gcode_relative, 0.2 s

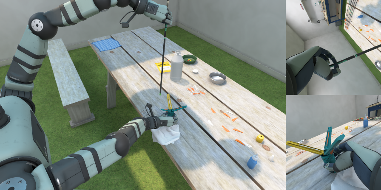R 717 74 811, 70 60 -39, 65 -76 0, 30, tips 13 16 105, 18 58 105, 3 59 105, -11 55 102. L 694 117 1302, 78 25 -58, -34 94 -6, 0, tips 15 -27 91, 17 -42 91, 5 -37 57, -9 -35 50. Camera 264 -516 1571, 33 69 -64, 89 -46 -3

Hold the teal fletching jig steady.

T1 G91 G1 X0.0 Y0.0 Z0.0 A0.0 B0.0 C0.0 S15.7
T2 G91 G1 X13.5 Y-20.4 Z-11.2 A0.0 B0.3 C-1.1 S0.0
